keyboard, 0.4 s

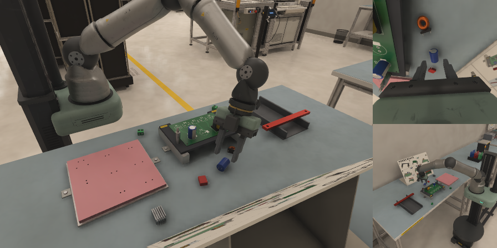R 121 408 455, -21 94 -28, 80 0 -61, 43. Base. Camera 460, 1 56 83, 100 -2 0

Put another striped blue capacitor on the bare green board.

> a2 f28 s1
